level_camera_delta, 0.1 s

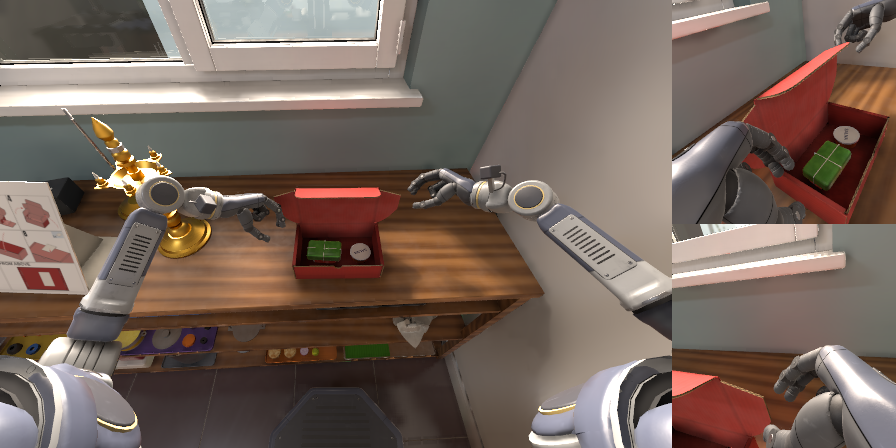R 203 438 456, -74 67 9, 0 -13 99, 33, tips 15 23 124, 23 71 125, 6 71 125, -10 40 66, -21 39 60. L -156 476 380, 45 88 -18, -56 12 -82, 34, tips 15 -22 124, 23 -71 126, 7 -71 125, -10 -40 66, -22 -39 60. Base. Head 0 50. Camera 632, 0 77 64, 100 0 0

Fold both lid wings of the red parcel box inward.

R488508517488499505501t500500500m500499500r500500499l500500500 L490492519496484490501t500500500i501500500m500500500r500500500l500500500
